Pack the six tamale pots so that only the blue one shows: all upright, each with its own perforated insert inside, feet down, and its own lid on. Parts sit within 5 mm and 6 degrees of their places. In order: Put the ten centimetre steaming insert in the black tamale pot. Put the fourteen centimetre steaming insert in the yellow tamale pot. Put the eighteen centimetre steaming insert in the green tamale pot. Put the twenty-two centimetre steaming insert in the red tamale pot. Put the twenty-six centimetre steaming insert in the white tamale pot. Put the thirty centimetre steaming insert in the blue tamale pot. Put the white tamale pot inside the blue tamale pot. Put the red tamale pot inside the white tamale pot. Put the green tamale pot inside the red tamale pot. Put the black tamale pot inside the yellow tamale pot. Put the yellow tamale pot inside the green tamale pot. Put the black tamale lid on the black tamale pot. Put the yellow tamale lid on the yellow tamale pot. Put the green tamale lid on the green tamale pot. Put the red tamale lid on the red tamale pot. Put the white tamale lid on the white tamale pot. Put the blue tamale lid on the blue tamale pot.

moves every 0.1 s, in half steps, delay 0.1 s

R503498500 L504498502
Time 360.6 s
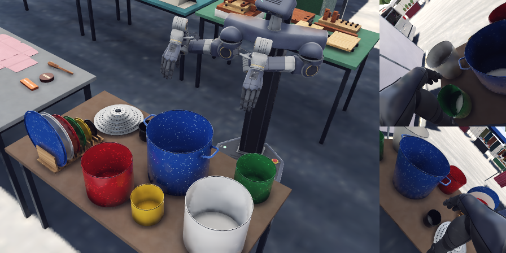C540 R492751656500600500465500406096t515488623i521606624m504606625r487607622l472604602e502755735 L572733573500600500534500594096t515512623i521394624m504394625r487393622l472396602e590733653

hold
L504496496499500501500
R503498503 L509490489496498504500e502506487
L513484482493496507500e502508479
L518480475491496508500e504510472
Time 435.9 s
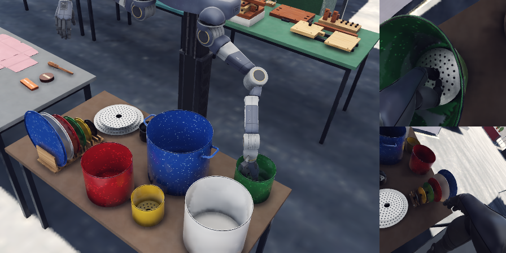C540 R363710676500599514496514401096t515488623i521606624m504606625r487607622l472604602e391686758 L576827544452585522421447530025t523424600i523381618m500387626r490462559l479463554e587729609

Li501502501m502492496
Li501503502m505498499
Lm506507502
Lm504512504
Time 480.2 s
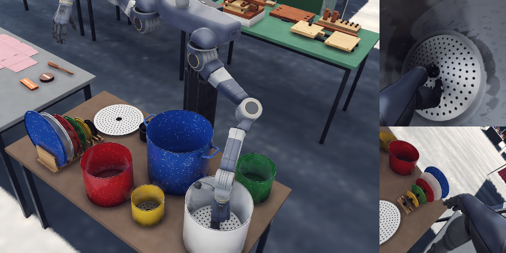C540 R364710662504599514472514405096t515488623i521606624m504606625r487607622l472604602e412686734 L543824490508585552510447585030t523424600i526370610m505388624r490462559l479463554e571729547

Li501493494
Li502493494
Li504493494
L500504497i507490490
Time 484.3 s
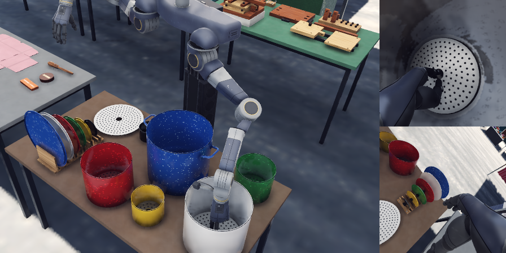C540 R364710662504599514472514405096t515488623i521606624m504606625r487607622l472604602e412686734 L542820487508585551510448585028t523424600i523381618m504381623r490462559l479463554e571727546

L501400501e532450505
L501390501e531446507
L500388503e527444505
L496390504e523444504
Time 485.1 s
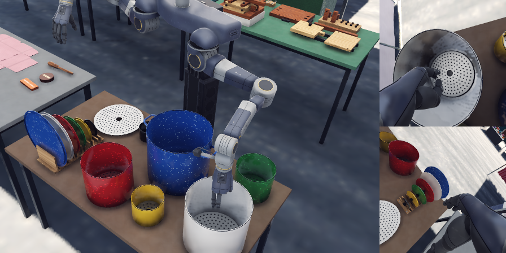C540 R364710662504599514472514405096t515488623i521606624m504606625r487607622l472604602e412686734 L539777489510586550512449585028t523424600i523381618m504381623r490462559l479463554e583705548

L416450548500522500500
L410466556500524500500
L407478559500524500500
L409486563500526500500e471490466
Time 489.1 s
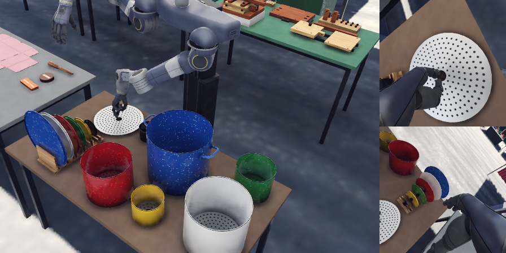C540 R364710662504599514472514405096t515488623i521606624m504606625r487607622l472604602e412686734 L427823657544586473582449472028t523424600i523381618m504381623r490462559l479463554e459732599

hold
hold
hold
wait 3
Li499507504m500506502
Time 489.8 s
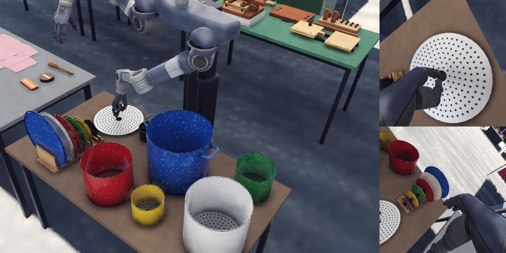C540 R364710662504599514472514405096t515488623i521606624m504606625r487607622l472604602e412686734 L427823657544586474582450472028t523424600i523381618m504381623r490462559l479463554e458732599

hold
hold
hold
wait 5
L504512499501500501500
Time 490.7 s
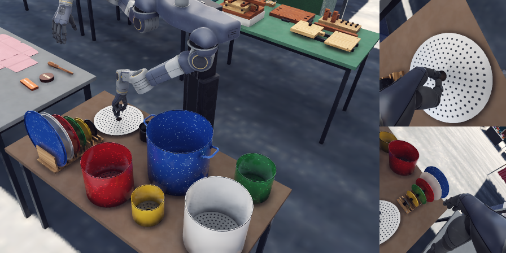C540 R364710662504599514472514405096t515488623i521606624m504606625r487607622l472604602e412686734 L427823657544586474582450472022t523424600i522388622m504387625r490462559l479463554e458732599

L504528499
L506532500
L504528499
L503516500501500501500
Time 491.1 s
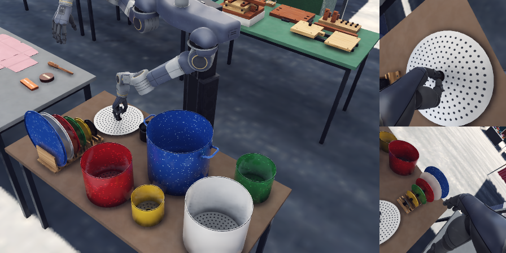C540 R364710662504599514472514405096t515488623i521606624m504606625r487607622l472604602e412686734 L428827657544586474582450472022t523424600i522388622m504387625r490462559l479463554e460734600

hold
L504502499m499498499
Lm499496498
Li501492496m499500499
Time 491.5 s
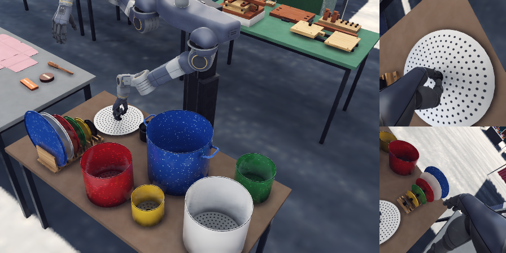C540 R364710662504599514472514405096t515488623i521606624m504606625r487607622l472604602e412686734 L427830657543587475582451472021t523424600i522388622m504388625r490462559l479463554e461735601

Li502493496m500502500
Lm500504501
Li503495497m500505502
Li503493495m501505502
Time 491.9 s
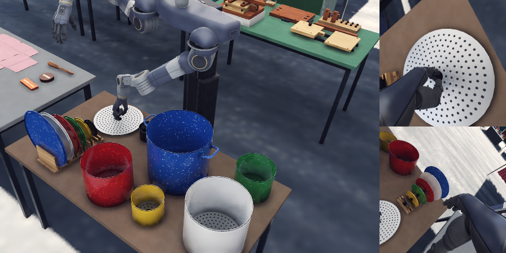C540 R364710662504599514472514405096t515488623i521606624m504606625r487607622l472604602e412686734 L427830657543587475582451472023t523424600i523382618m504391624r490462559l479463554e461735601

Li504491494m501503502
Li504489493
Li504488492m499502501
Li505489492m497502501
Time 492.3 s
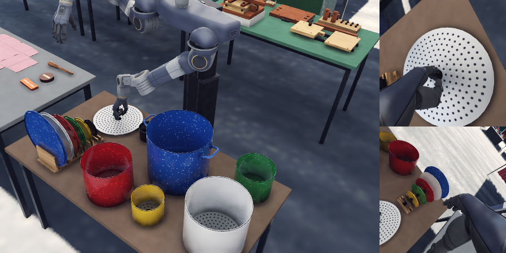C540 R364710662504599514472514405096t515488623i521606624m504606625r487607622l472604602e412686734 L427830657543587474583451472025t523424600i524377615m506391625r490462559l479463554e461735601

Li505489492m495502501
Li507489492m494502500
Li508489492m493503500
Li509492493m493504500
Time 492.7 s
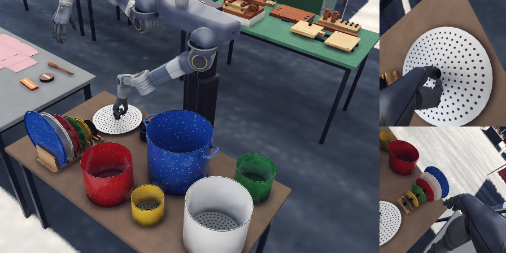C540 R364710662504599514472514405096t515488623i521606624m504606625r487607622l472604602e412686734 L428830657543587475583451472029t523424600i523373613m505389625r490462559l479463554e461735601

Li510496496m493506501
Lm493508501
Li510496496m494510502
Li509496496m494511502
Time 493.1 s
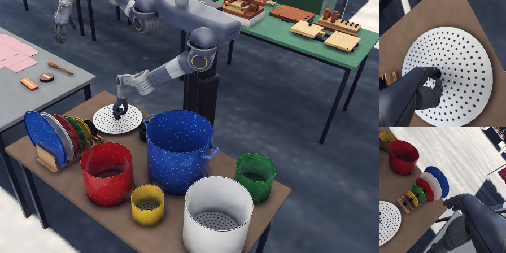C540 R364710662504599514472514405096t515488623i521606624m504606625r487607622l472604602e412686734 L428830657543587475582451472028t523424600i524374614m504389624r490462559l479463554e461735601

Li509496496m494510503
R504494499 L504494499i508496496
R504480499e499484499 L504482499i507496497m494509503e498480504
R504464499e499466499 L501464499e500462506
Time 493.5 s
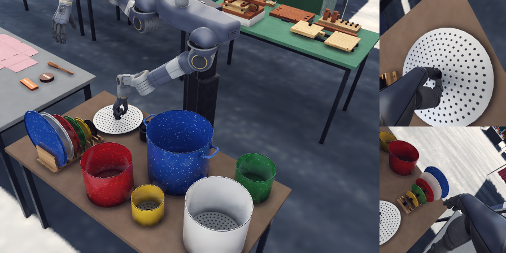C540 R364709662504599514472514405096t515488623i521606624m504606625r487607622l472604602e412685734 L428829657543586475582451472025t523424600i525377616m503391626r490462559l479463554e461735601

R503452500e499456499 L500450500i506495497m496507501e498452504
R506450500e499456499 L503448500m497505500e499454501
R506454500e499458499 L503454500i505495496m497502498e500456503
R503468500e500464500 L503466500i504495496m498500498e503462506
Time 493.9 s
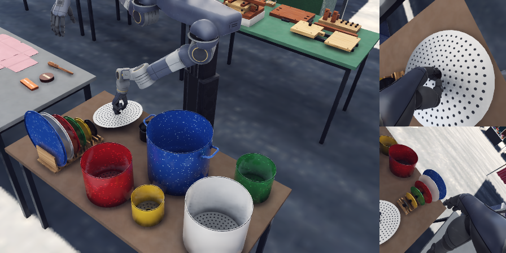C540 R364699662504599514472514405096t515488623i521606624m504606625r487607622l472604602e412677734 L428819657544586474582450472024t523424600i525378616m503392626r490462559l479463554e460726601

R503484500 L503484500i504495496m499499498
Li504491494
Li503489492m500501502
Li503489491m499505503
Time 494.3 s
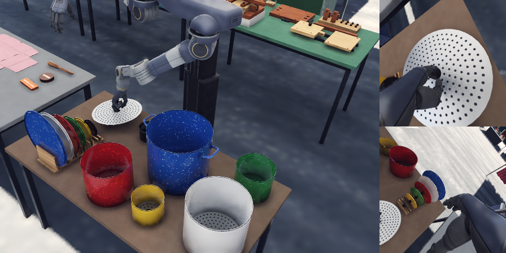C540 R364697662504599514472514405096t515488623i521606624m504606625r487607622l472604602e412672734 L428817657544586474582450472029t523424600i525374613m504387623r490462559l479463554e461721601

R504498499 Li502489491m498505504
R504498499 Li503489491m496508504
Li504490490m495510503
Li507493493m494514503
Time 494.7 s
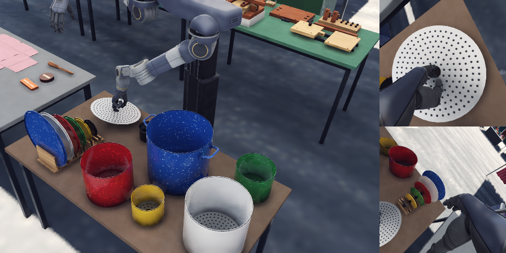C540 R364696662504599514472514405096t515488623i521606624m504606625r487607622l472604602e412672734 L428816657544586474582450472034t523424600i523367608m506384625r490462559l479463554e461721601

Li509496496m493515503
Li510496496m493515503
Li510496496
Li510496496m494513502
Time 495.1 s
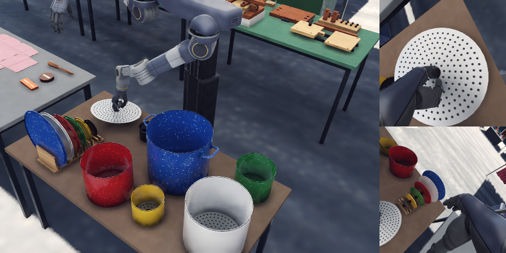C540 R364696662504599514472514405096t515488623i521606624m504606625r487607622l472604602e412672734 L428816657544586474582450472030t523424600i523370611m504388625r490462559l479463554e461721601

Li510496496
Li510496496m495510501
L501496499i510496496m495508500
L503480497i510496497m496506500
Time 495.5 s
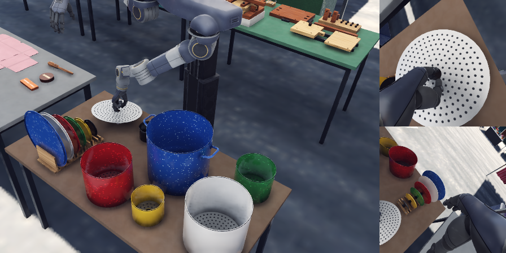C540 R364696662504599514472514405096t515488623i521606624m504606625r487607622l472604602e412672734 L428816657544586474582450472026t523424600i524374614m503392626r490462559l479463554e461721601

L503460494m496504499
L502442484i509496496m497502499
L505430473501498501500m497501500
L511422459501496501500i507496496m496501501e482468431
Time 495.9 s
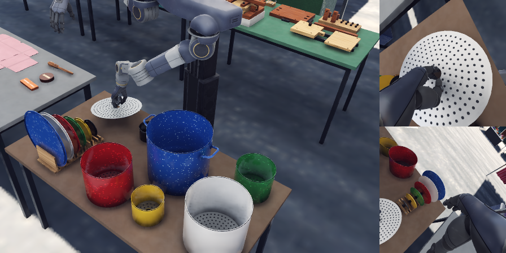C540 R364696662504599513472514405096t515488623i521606624m504606625r487607622l472604602e412672734 L428807655543586475582451472027t523424600i526375614m504390624r490462559l479463554e458719596

L514416448501496501500i506492493m496502502e487462422
L517414443500494500500i504489491m495505503e494466421
L522416438500490500500i502489491m495506504e501468422
L526420437501486499500i501489491m495509503e508470421
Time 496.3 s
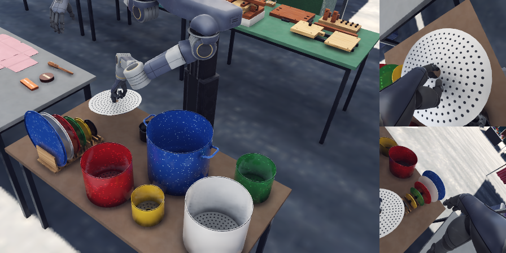C540 R364697662504599514472514405096t515488623i521606624m504606625r487607622l472604602e412672734 L431789643544587477584452475031t523424600i525371611m504386625r490462559l479463554e456711578

L529422437501484499500i503489491m495513503e514470424
L535422437501482499500i506490491m495512502e519472427
L539422439501480499500i510490491e525474430
L543424441501476499500i510494494e529476434
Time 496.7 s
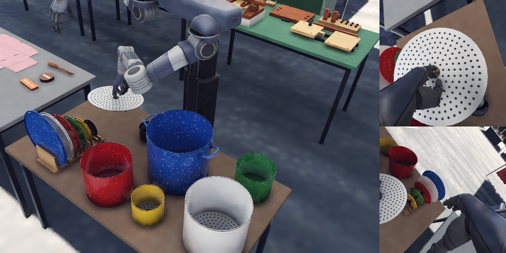C540 R364696662504599513472514405096t515488623i521606624m504606625r487607622l472604602e412672734 L437772630546587485586452486032t523424600i521367608m504387625r490462559l479463554e460705561

L549426441503472497500i510496496m496509501e535476435
L554430444503468497500i510496496
L557432447503466497500i510496496
L558436451503466497500i510496496m496508501
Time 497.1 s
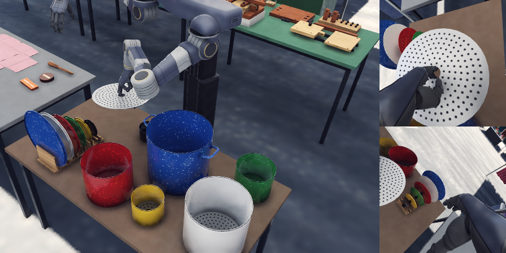C540 R364696662504599514472514405096t515488623i521606624m504606625r487607622l472604602e412672734 L448757617549587497587451504030t523424600i523370610m504389625r490462559l479463554e468700546

L559442458503466497500i510496496m496509501e541486456
L559450464503466500500i510496496e541480456
L556456467503466500500i509496496e540464457
L548470475503472497500i509496496e532464467
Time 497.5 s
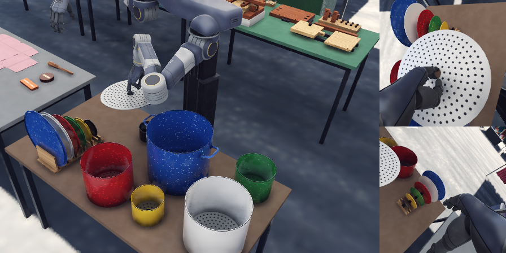C540 R364696662504599514472514405096t515488623i521606624m504606625r487607622l472604602e412672734 L460745609548587512583450525028t523424600i525372613m504391625r490462559l479463554e478697535

L534484484503480497500i509496496
L520492492501490499500i508496496m495505501
Li507496496m495503501
Li506495496m495502501
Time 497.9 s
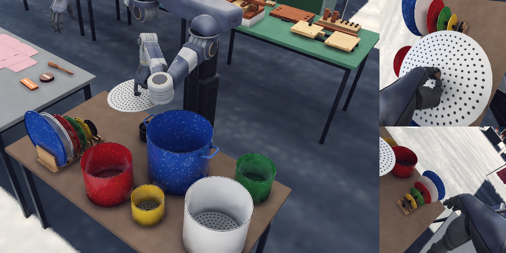C540 R364696662504599514472514405096t515488623i521606624m504606625r487607622l472604602e412672734 L466742606548586519578449535026t523424600i525375614m504392625r490462559l479463554e484693530

Li505495496m495500500
Li503495496
hold
Li502495496
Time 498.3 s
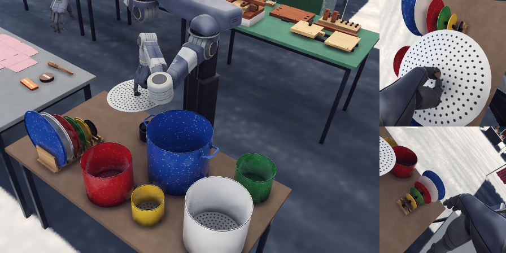C540 R364696662504599514472514405096t515488623i521606624m504606625r487607622l472604602e412672734 L466742606548586519578448535027t523424600i525375614m503389625r490462559l479463554e483693530

Lm498504500
Lm500504500
Li504495496m501505501
Li505495496m502504501
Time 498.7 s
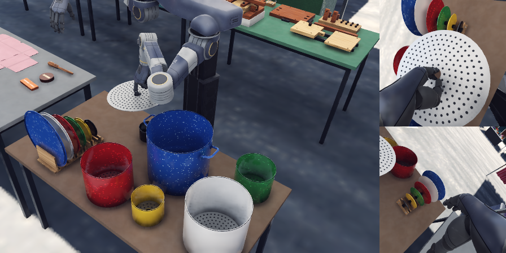C540 R364696662504599514472514405096t515488623i521606624m504606625r487607622l472604602e412672734 L466742606548586519578448534027t523424600i524374614m503391625r490462559l479463554e483693530

Li505495496m502503501 B500502502
Lm500501501 B500504503
Li503495496m498500501 B500505503
Li501495496m495499501 B500505504
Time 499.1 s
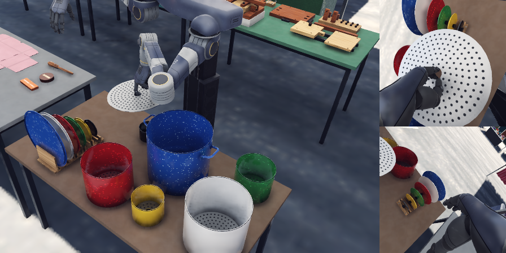C540 R364697660504599513472514405096t515488623i521606624m504606625r487607622l472604602e412672733 L467742605548586519578448535027t523424600i526374613m507391625r490462559l479463554e484693529

Li499495496m493500500 B500507505
Li498495496m492502500 B500508506
Li499495496m493504499 B500508506
Li502495496m496505499 B500509507
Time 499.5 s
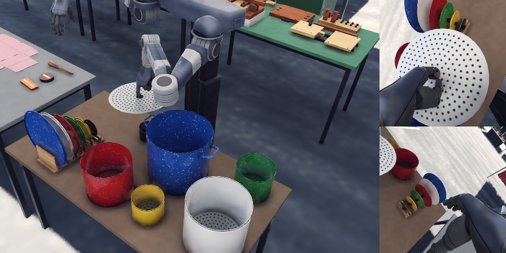C540 R366696656504599514474514405096t515488623i521606624m504606625r487607622l472604602e413672730 L470742602548586520578448536029t523424600i521373613m501388625r490462559l479463554e488693527

Li507495496m501505500 B500510507
Li510496497m504507501 B500510507
Lm506507502 B500510507
Li510496496m505508503 B500510508
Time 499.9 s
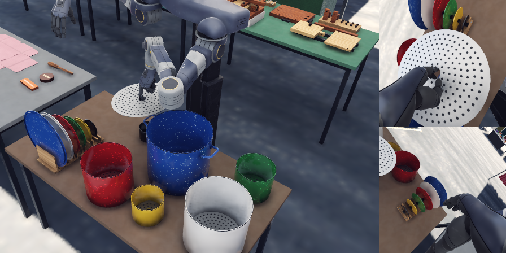C540 R369696649503599514476514404096t515488623i521606624m504606625r487607622l472604602e414672725 L473742598547586521577448538028t523424600i525372612m505390624r490462559l479463554e493693523

Lm501507503 B500510508
Li505496496m496505503 B500510508
Li500495496m493502502 B500510507
Li496495496m492501500 B500510507
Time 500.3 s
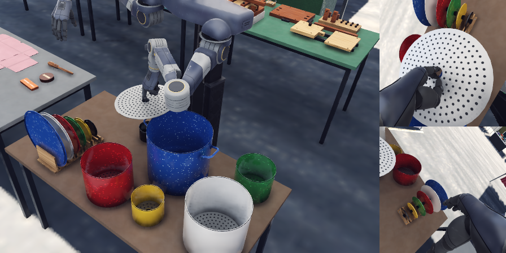C540 R371696643503599514478514403096t515488623i521606624m504606625r487607622l472604602e415672719 L477742593547586522576448540027t523424600i528374613m509391626r490462559l479463554e499693519

Li493495496m492501499 B500509506
Li495495496m492499498 B500508506
Li499495496m494498497 B500507505
Li505495496m498499497 B500506505
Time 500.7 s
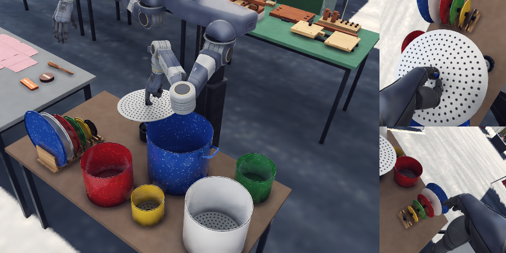C540 R374696637503599514480514403096t515488623i521606624m504606625r487607622l472604602e416672714 L481742590546586523575448541030t523424600i519371611m500388624r490462559l479463554e504693516

Li510496496m503502499 B500504504
Li510496496m506506502 B500503503
Li510496496m508508504 B500502501
Li509496496m505506504
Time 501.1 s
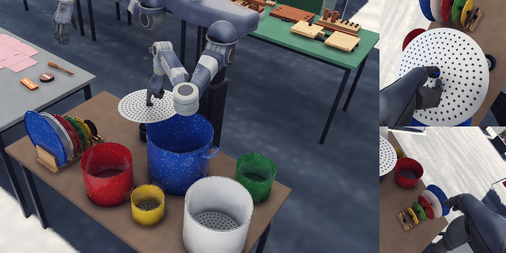C540 R375696634503599514481514403096t515488623i521606624m504606625r487607622l472604602e416672711 L482742588546586524575448542030t523424600i526370611m506388623r490462559l479463554e507693515

Lm501506504 B500501501
Li502495496m493506503 B500502501
Li497495496m492508502 B500503502
Li493495496m492508501 B500504503
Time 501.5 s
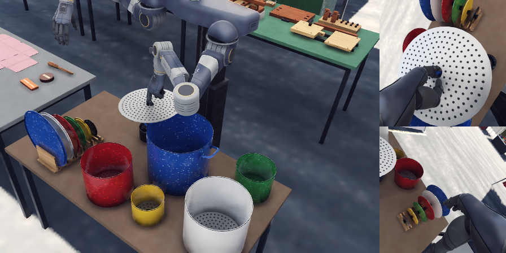C540 R375697634503599514481514403096t515488623i521606624m504606625r487607622l472604602e417672711 L483742588546586524575448542029t523424600i527371612m508389626r490462559l479463554e507693514

Li494495496m493505500 B500505504
Lm493502499 B501506504
Li504495496m493500497 B501507505
Li510496496m496499497 B500508506
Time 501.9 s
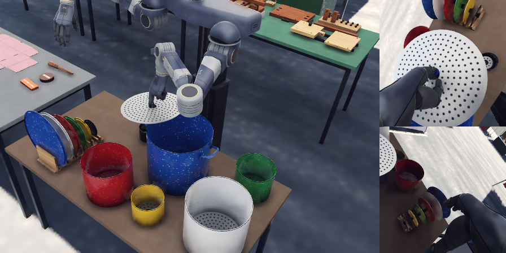C540 R377696630502599514482514403096t515488623i521606624m504606625r487607622l472604602e417672708 L485742585546586524574448543030t523424600i518370610m501390625r490462559l479463554e510693512

Lm501500498 B499509507
Li510496496m504504501 B500510507
Li510496496m506507504 B500510507
Li510496496m505505504 B500510508
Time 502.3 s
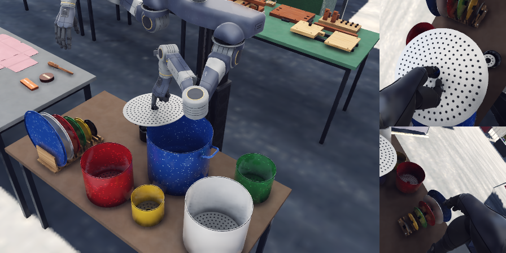C540 R380696624502599514484514402096t515488623i521606624m504606625r487607622l472604602e418672703 L489742582545586525573448544030t523424600i525370611m505387622r490462559l479463554e515693509

Li508496496m501505504 B500510508
Li503495496m495507504 B500511508
Li498495496m492509503 B500510508
Li494495496m492510502 B500510507
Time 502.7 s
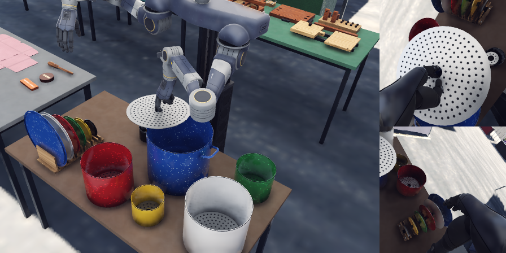C540 R383697618502599514487514402096t515488623i521606624m504606625r487607622l472604602e420672697 L493742578545586526572448546030t523424600i528371612m509388626r490462559l479463554e521693506

Li494495496m492505500 B500509507
Lm492501498 B500509507
Li504495496m494498497 B500508506
Li510496496m497497497 B500508505
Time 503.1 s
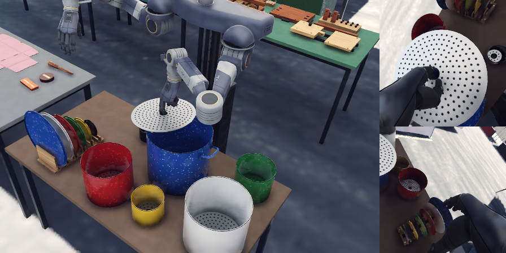C540 R387696612502599514489514402096t515488623i521606624m504606625r487607622l472604602e421672692 L497742575544586527571448548030t523424600i518370610m501389625r490462559l479463554e527693503

Li510496496m502501498 B500506505
Li510496496m505506501 B500505504
Li511491492m505512503 B500504503
Li510490491m503508504 B500503502
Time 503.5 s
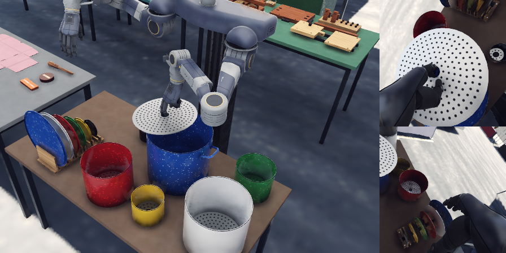C540 R389696608501599514490514402096t515488623i521606624m504606625r487607622l472604602e422672689 L500742572543586528570448549032t523424600i525369609m506387622r490462559l479463554e531693501

Li509491490m499506504
Li506491490m492505504
Li503495495m492508504 B500502501
Li500496495m492513503 B500504502
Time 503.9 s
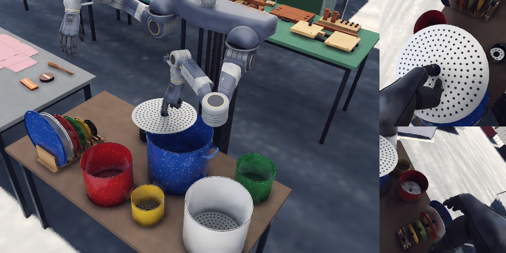C540 R389696607501599514490514401096t515488623i521606624m504606625r487607622l472604602e423672688 L500742572543586528570448549035t523424600i527365606m509384624r490462559l479463554e532693501

Li500496495m493514503 B500505504
Li502496496m493514503 B500506505
Li505491491m493514502 B500508506
Li509490491 B501509506
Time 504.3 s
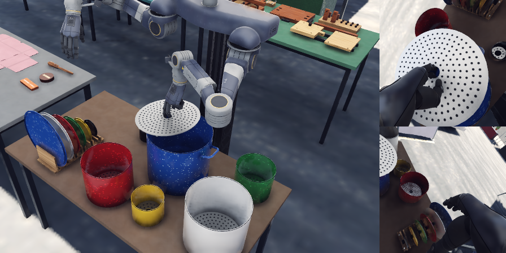C540 R391696604501599514492514401096t515488623i521606624m504606625r487607622l472604602e424672685 L503742570543586529570448550030t523424600i521369608m504389626r490462559l479463554e535693500

Li511490491m495511501 B501510507
Li511490491m496509501 B500510508
Li511490491 B499510508
L504498502m497510501 B500509507
